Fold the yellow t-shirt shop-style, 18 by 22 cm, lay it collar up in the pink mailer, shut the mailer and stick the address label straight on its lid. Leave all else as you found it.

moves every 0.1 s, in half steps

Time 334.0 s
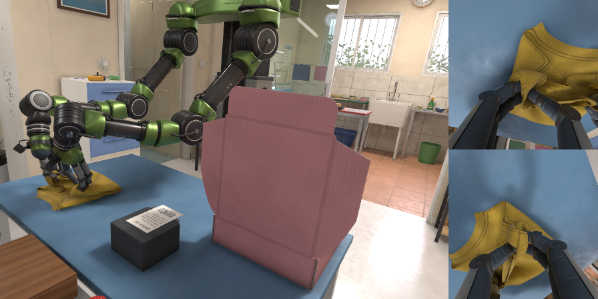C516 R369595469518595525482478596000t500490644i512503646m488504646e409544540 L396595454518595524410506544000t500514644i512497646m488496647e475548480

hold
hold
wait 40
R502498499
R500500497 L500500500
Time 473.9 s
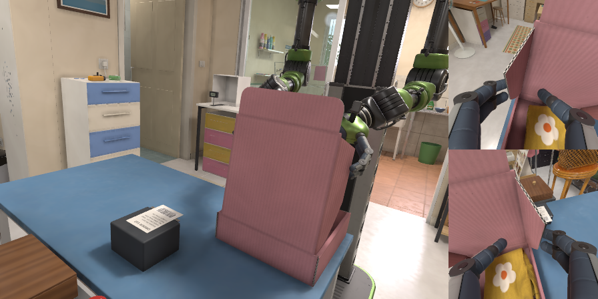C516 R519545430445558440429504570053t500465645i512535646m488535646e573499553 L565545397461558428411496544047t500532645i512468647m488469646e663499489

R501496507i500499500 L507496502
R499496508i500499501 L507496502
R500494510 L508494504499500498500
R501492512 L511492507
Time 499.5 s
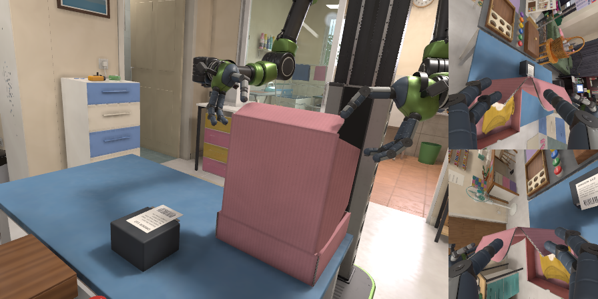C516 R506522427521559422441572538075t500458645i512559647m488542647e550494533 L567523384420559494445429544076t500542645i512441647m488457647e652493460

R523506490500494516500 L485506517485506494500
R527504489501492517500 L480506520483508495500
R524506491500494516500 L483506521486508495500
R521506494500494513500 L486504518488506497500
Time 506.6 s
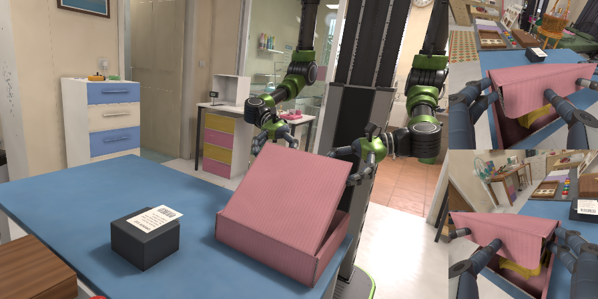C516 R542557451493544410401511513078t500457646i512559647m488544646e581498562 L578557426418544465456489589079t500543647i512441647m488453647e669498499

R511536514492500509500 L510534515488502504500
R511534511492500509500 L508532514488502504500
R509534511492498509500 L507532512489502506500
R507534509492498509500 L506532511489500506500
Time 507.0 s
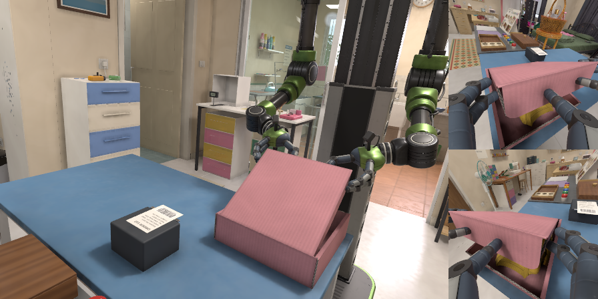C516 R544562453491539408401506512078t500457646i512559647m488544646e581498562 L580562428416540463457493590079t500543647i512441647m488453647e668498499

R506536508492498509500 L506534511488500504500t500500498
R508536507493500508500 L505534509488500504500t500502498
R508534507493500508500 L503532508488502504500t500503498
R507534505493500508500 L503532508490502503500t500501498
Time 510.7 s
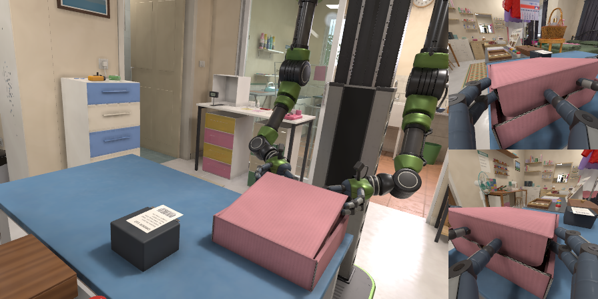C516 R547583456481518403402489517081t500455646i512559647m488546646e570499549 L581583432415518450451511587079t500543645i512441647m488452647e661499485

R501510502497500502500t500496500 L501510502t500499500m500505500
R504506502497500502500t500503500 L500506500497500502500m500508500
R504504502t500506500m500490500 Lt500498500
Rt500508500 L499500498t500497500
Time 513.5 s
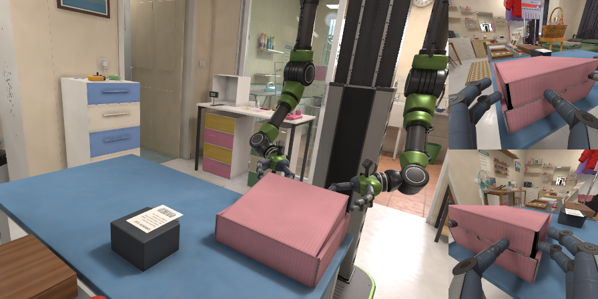C516 R546581465479519404403483518052t500469646i512545647m488531646e577499557 L589581435417522449450511586076t500542645i512441647m488458646e666499495

R488470520512504516500i500488500 L508466514512492486500
R485468520514506517500i500488500m500497500 L507462515513492485500
R482466522515506519500i500493500m500500501 L505462513515492483500
R479466522516506520500t500505499i500499500m500497500 L503464513515492483500
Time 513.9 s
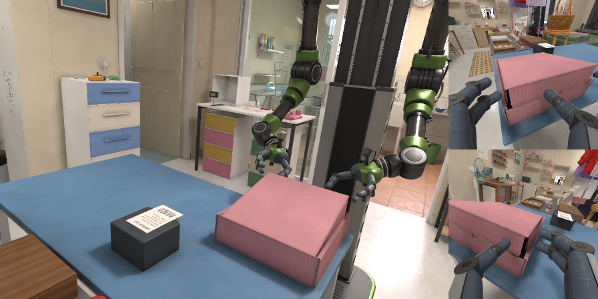C516 R543576469474524406406471518043t500471646i512533647m488529647e586497565 L590575438422534448447509584076t500542645i512441647m488458646e673497507

R476466521516506520500t500501500i500498500m500499500 L501468512514492482500
R475466520516504523500t500502500m500498500 L500472510515490480500
R472468517517504528500t500498500i500494500m500501500 L496480508515490480500
R467470513517502532500m500501500 L492486506515490480500
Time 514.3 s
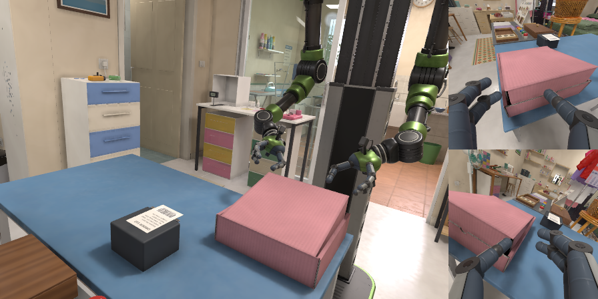C516 R539571472469529409411458517040t500473645i512531647m488527647e593495570 L590571439429546447444508582076t500542645i512441647m488458646e679495513

R458470505517500538500 L484490505514492482500
R445468495516500540500 L474492505514492482500
R436468484518498542500 L462494504514492482500
R429468474518498542500 L454494503514492482500
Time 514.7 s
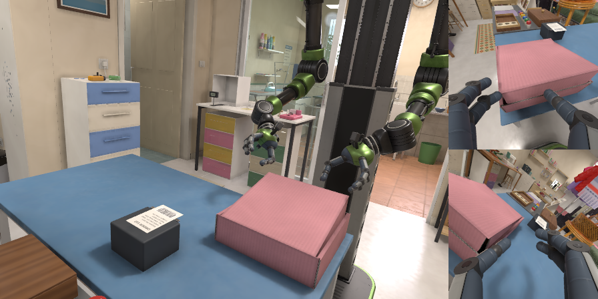C516 R529565471462530413425435511040t500471645i512528647m488528647e594495571 L585570440439559448440508580076t500542646i512441647m488458646e683494510

R424470468518498542500m500499500 L448494505514492482500
R424474461518500542500 L445494505514492482500
R425478457518500542500 L442494504514492482500
R426480451518500542500 L444494503514492482500
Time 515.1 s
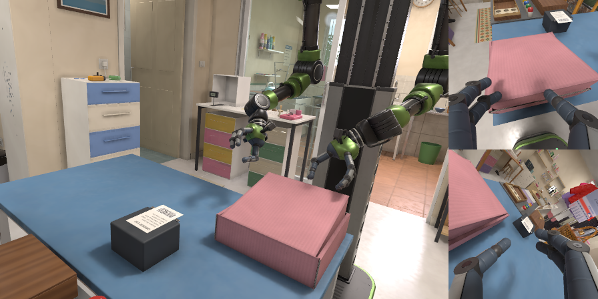C516 R516561464455528415444417502039t500471645i512528647m488528647e589496568 L576570441448570450437508577076t500542646i512441647m488458646e681496503

R432484449518498539500 L450496504514490482500
R437488445518498536500 L455496505512492483500
R439492441519500534500 L462498504509494485500
R439492439517500532500 L470502503505496491500
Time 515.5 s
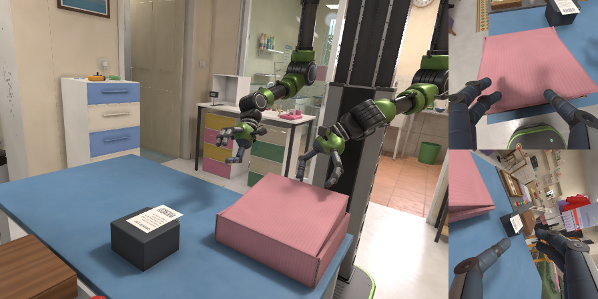C516 R504559454450527418464407492039t500471645i512528647m488528647e580498561 L568569441458578453435510575076t500542646i512441647m488458646e675498496

R439494436515500529500 L477508503
R445496436514500527500 L480510503
R452496441513500523500 L485512504
R459496448512500521500 L488510501
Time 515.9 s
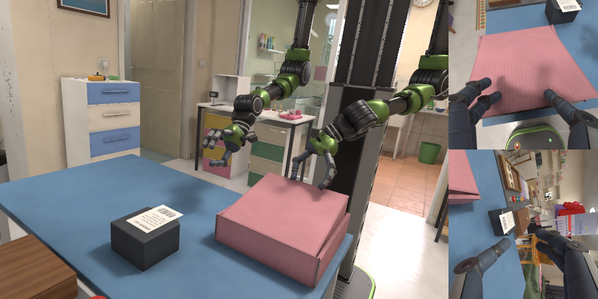C516 R494558443446525420479404484039t500471645i512528647m488528647e571499551 L564571441459578453434510574076t500542646i512441647m488458646e671498494

R467496458510500515500 L493510501
R477498467507500512500 L496508501
R488498481
hold
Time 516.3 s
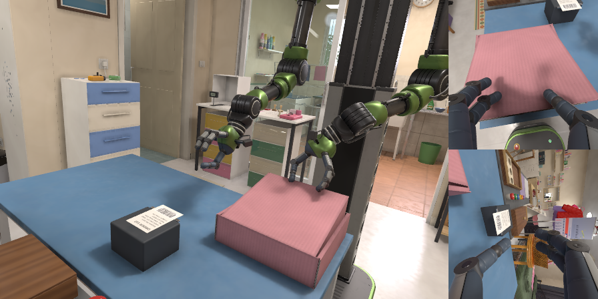C516 R490558437444524421486403480039t500471645i512528647m488528647e567498544 L564573441459578453434510575076t500542645i512441647m488458646e670499493

hold
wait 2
L501504502t500501500
L502506503
L502510503t500502500
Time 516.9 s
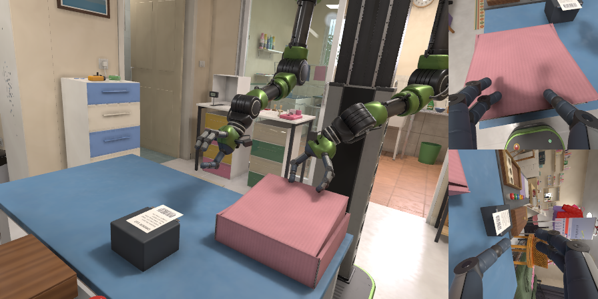C516 R490558437444524421486403480039t500471645i512528647m488528647e567498544 L564573441459578453434510575076t500542645i512441647m488458646e670499493

L502510503
L502512503
L502514503
L502514503
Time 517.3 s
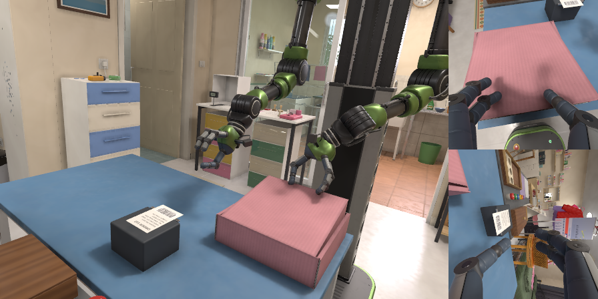C516 R490558437444524421486403480039t500471645i512528647m488528647e567498544 L564575442459578453434510575076t500542645i512441647m488458646e669499492

L501514504
L501512504
L501514502t500501500
L501514502
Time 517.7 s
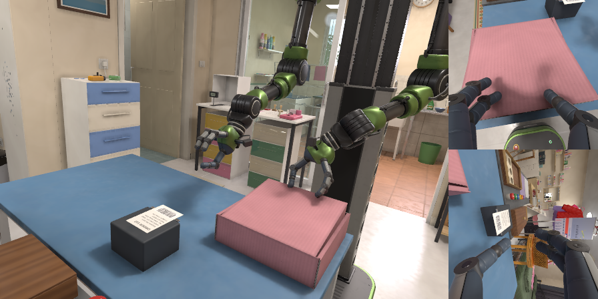C516 R490558437444524421486403480039t500471645i512528647m488528647e567498544 L564578442459578453434510575076t500542645i512441647m488458646e669499492

L501514502t500500501
L501514502t500499501
L501512502
L501512502t500499500
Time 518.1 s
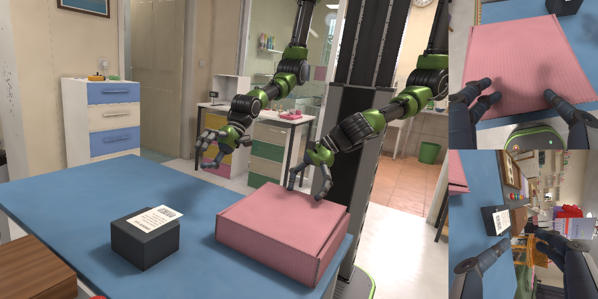C516 R490558437444524421486403480039t500471645i512528647m488528647e567498544 L564580442459578454434510575076t500542646i512441647m488458646e668499492

L503514500t500499499
L503514500
L503514500t500499498
L502512503
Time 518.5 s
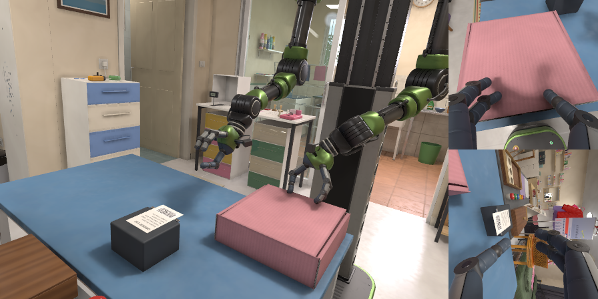C516 R490558437444524421486403480039t500471645i512528647m488528647e567498544 L564583442459578454434510575076t500542645i512441647m488458646e667499491

L502510503
L501506502t500500501
Lt500500502
Lt500498502
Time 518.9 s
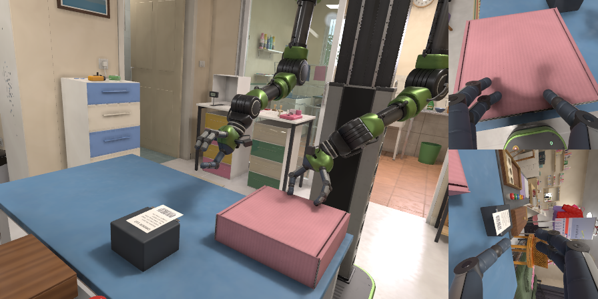C516 R490558437444524421486403480039t500471645i512528647m488528647e567498544 L564584442459578454434510575075t500541645i512441647m488458646e667499491

Lt500498502
Lt500500502
Lt500502501
Lt500504499
Lt500504498
L500502500t500503498
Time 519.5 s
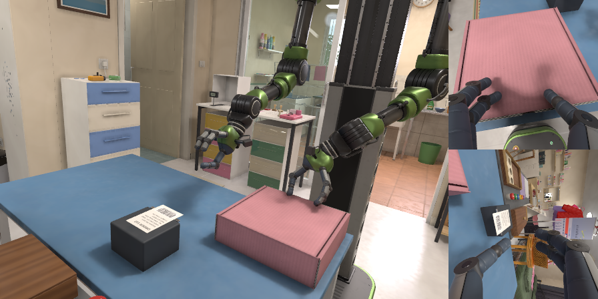C516 R490558437444524421486403480039t500471645i512528647m488528647e567498544 L564584442459578454434510575077t500543646i512441647m488458646e666499491

L501502502t500503497
L501502502t500501498
L501502502t500500499
L501502502t500497501
L501504502t500497502
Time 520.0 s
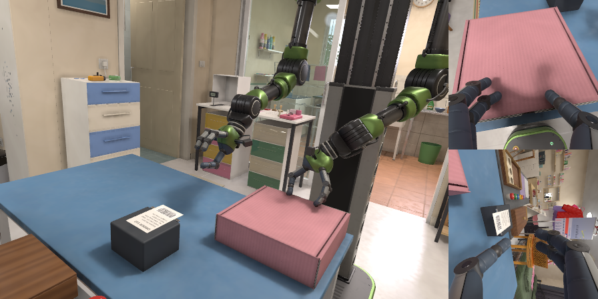C516 R490558437444524421486403480039t500471645i512528647m488528647e567498544 L564585442459578453434510575078t500544643i512441647m488458646e666499491

Lt500497502
Lt500497502
Lt500497502
hold
hold
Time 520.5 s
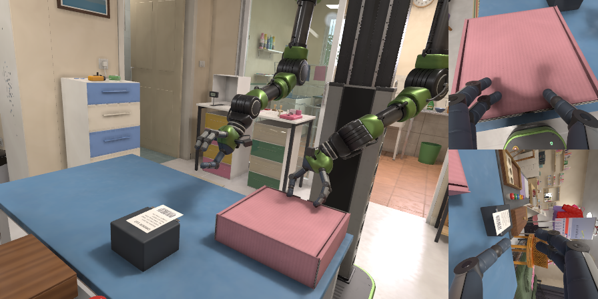C516 R490558437444524421486403480039t500471645i512528647m488528647e567498544 L564585442459578454434510575075t500541647i512441647m488458646e666499491

L502496499t500493499i500508500m500508500
L502490499t500489499i500512500m500512500
L502480499t500493499i500512500m500512500
L502474499t500494499i500512500m500505500
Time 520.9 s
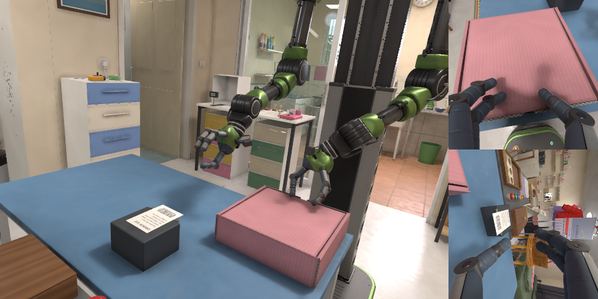C516 R490558437444524421486403480039t500471645i512528647m488528647e567498544 L564584442459578454434510575056t500532646i512451646m488467646e667499491

L500468497500500500500i500512500m500505500
L499466496502500499500t500497500i500512500
L497464490508496497500i500512500
L496464482515492493500i500503500m500501500
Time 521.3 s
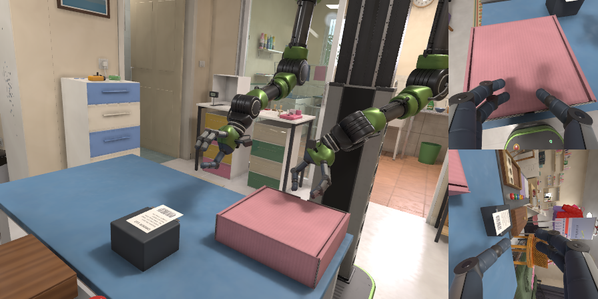C516 R490558437444524421486403480039t500471645i512528647m488528647e567498544 L564578441460579454434509575044t500529645i512464647m488471647e668499492

L492464471520488490500t500496499i500501500m500504500
L489464460523488487500t500500499i500503500m500501500
L486464447524488486500t500501500i500505500
L483466437526486487500
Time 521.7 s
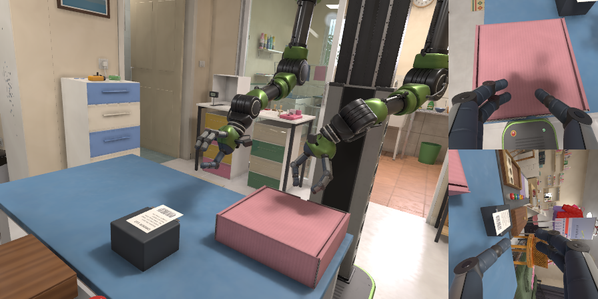C516 R490558437444524421486403480039t500471645i512528647m488528647e567498544 L562572435468587463429504571041t500528645i512468647m488473646e662499488

L482466425526486487500t500500501i500501500
L479468418524486486500t500500501i500503500
L479472418523488487500
L480476422521490488500
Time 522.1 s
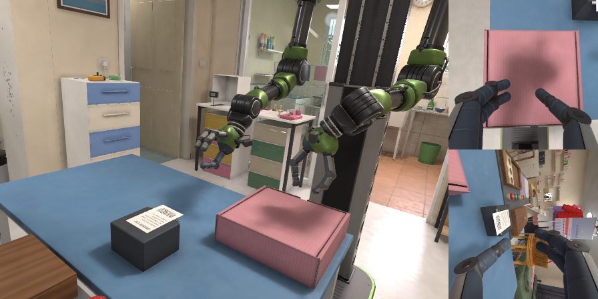C516 R490558437444524421486403480039t500471645i512528647m488528647e567498544 L559567421478594475424500565040t500529646i512471647m488473646e650497478

L484480434518492491500t500500499
L486482447512494493500
L492488468506496495500
hold
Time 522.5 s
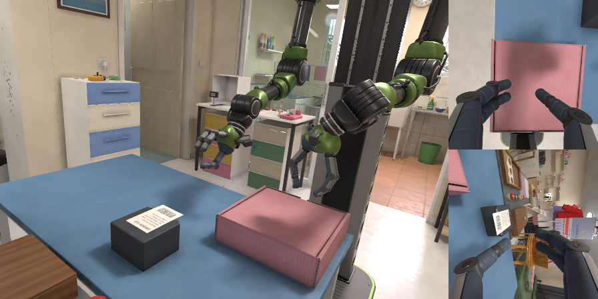C516 R490558437444524421486403480039t500471645i512528647m488528647e567498544 L556565412483597482421497562039t500529645i512472647m488473646e641494469

hold
hold
hold
R501502502
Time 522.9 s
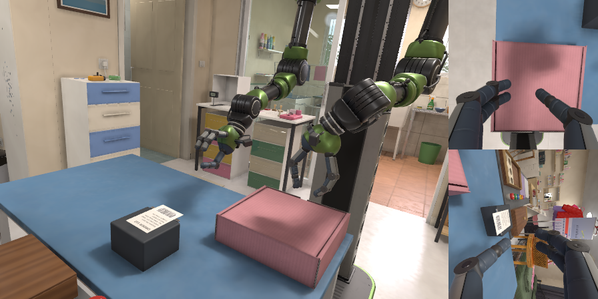C516 R490558437444524421486403480039t500471645i512528647m488528647e567498544 L556564411484597483421498561039t500529645i512472647m488473646e641494468

R501508502e498508497 Le500510500
R501516502e499518498 L501498502e501518502
R501522502e499526498 Le502528503
R501528502e499532498 L501496502e502534503
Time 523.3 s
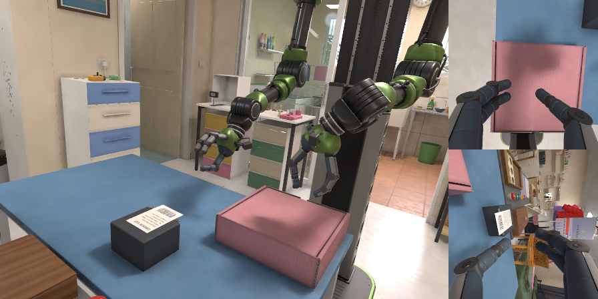C516 R490560437444524421486403480039t500471645i512528647m488528647e567501544 L556564411484597482421498561039t500529645i512472647m488473646e641496468

R501534502e499538498 Le502538503
R501540502e499542498 Le501544502
R501544502e499546498 Le501548502
R501548502e498550497 Le500550500
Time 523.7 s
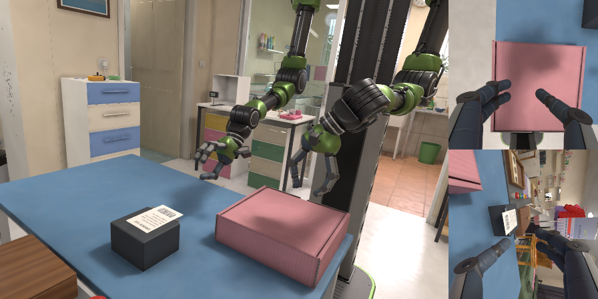C516 R490567437444524421486403480039t500471645i512528647m488528647e567508544 L556564411484597482421498561039t500529645i512472647m488473646e642504469

R501550502e498552497 Le500552500
R503550500e498552497 Le499552498
R503550500e498552497 Le498550497
R503548500e499550498 Le498550497
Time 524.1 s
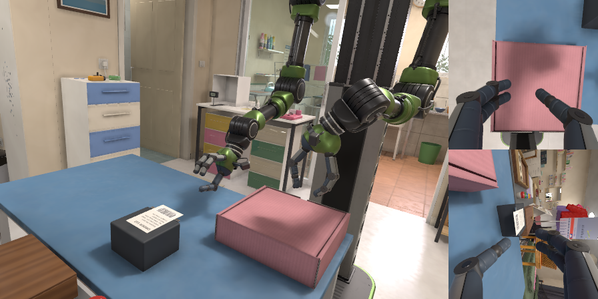C516 R490577437444524421486403480039t500471645i512528647m488528647e567517544 L556564411484597482421498561039t500529645i512472647m488473646e642513469

R501544502e499548498 Le496546495
R501540502e499544498 Le496542495
R501534502e499536498 L501500502e496534495
R501528502e498530497 Le496528495
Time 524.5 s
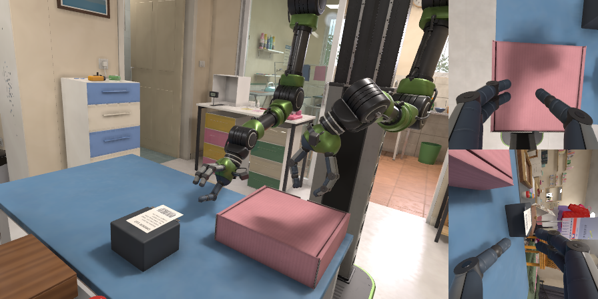C516 R490585437444524421486403480039t500471645i512528647m488528647e567525544 L556564411484597482421498561039t500529645i512472647m488473646e642521469

R501522502e498522497 Le498522497
R501514502e498516497
R501508502
hold
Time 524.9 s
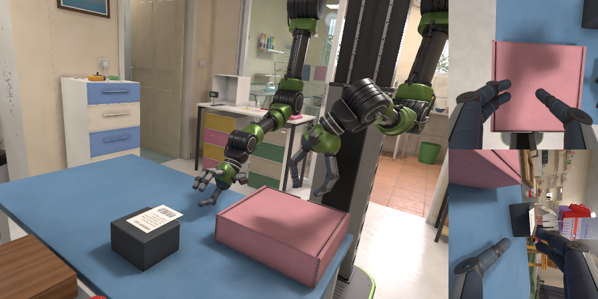C516 R490588437444524421486403480039t500471645i512528647m488528647e567528544 L556564411484597482421498561039t500529645i512472647m488473646e641524469

hold
hold
R496498495498500501500t500503500i500495500m500496500
R491500489t500504500m500495500
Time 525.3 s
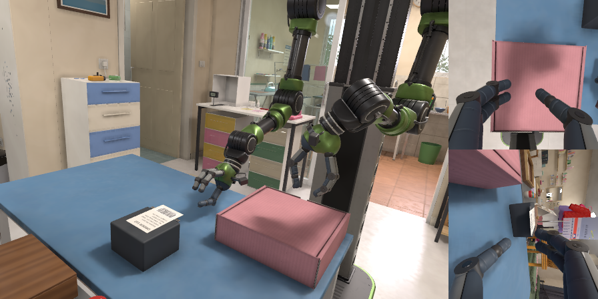C516 R490588437444524421486403480038t500472645i512527647m488527647e567528544 L556564411484597482421498561039t500529645i512472647m488473646e641524469

R484500480497500502500t500504500i500495500m500495500
R482502474497502502500t500504500i500495500m500495500
R477502467495502504500t500504500i500495500m500495500
R474502464494500505500t500504500
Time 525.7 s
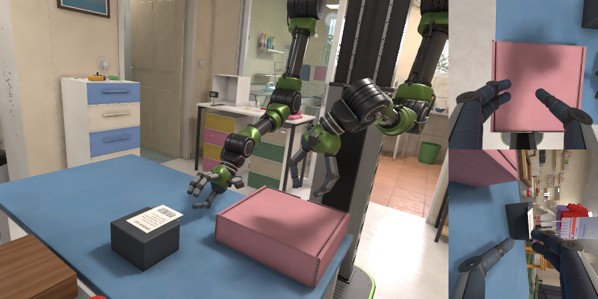C516 R486588433443522421487402483027t500477645i512520647m488521647e563527539 L556564411484597482421498561039t500529645i512472647m488473646e641524469

R473502463494500505500t500501500i500499500m500499500
R472502464494500505500t500505499i500496499m500496499
R473502463495500504500t500501500i500498500m500498500
R473502463495500504500t500505498i500495498m500495498
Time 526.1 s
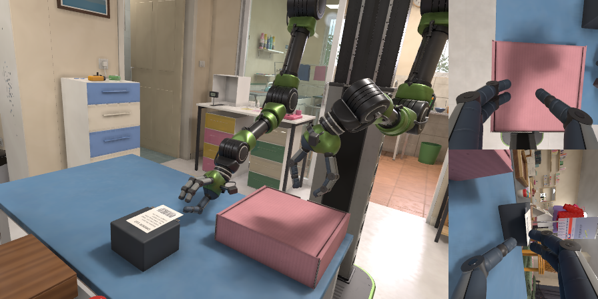C516 R481589425443516420490401487019t500481645i512517646m488517646e558525532 L556564411484597482421498561039t500529645i512472647m488473646e641524469

R473500463495500504500t500500501i500501500m500501500
R473500463
R474500464497500502500i500503501m500503501
R477500467497500502500
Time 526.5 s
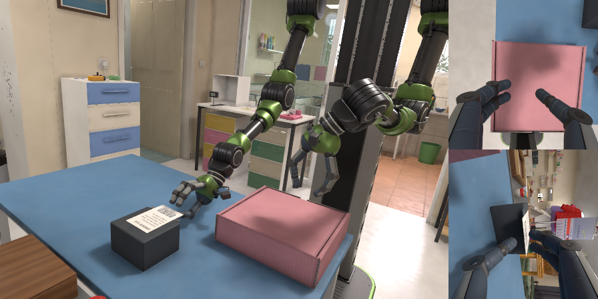C516 R476589418442513419492401489020t500481646i512518646m488518646e551521523 L556564411484597482421498561039t500529645i512472647m488473646e641524469

R480500475
R485498481498500501500
R493498491
hold
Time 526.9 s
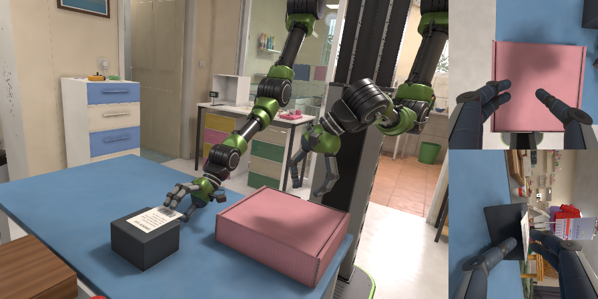C516 R473590415442512419493401490021t500481646i512518646m488518646e547517517 L556564411484597482421498561039t500529645i512472647m488473646e641524469

hold
hold
Rt500505500i500495500m500496500
hold
Rt500505500i500495500m500495500
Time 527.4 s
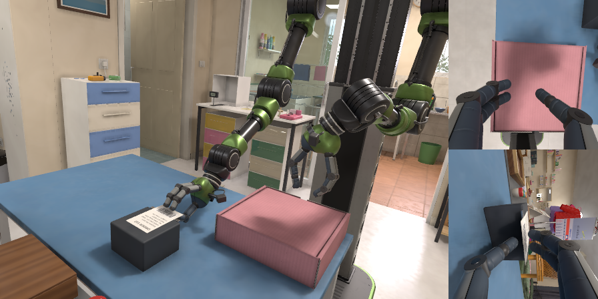C516 R473590415442512419493401490015t500484646i512515647m488516646e547517517 L556564411484597482421498561039t500529645i512472647m488473646e641524469

Rt500505500i500495500m500495500
Rt500505500i500495500m500495500
Rt500505500i500495500m500495500
Rt500505500i500495500m500495500
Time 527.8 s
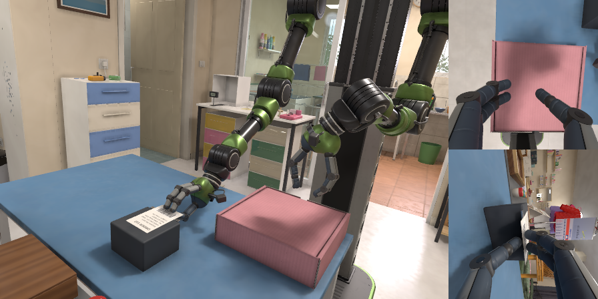C516 R473590415442512419493401490004t500489646i512510647m488511647e547517517 L556564411484597482421498561039t500529645i512472647m488473646e641524469

Rt500505500i500495500m500495500
R501498502t500504500i500499500m500495500
Rt500502499i500498499m500499499
Rt500505497i500495498m500496498
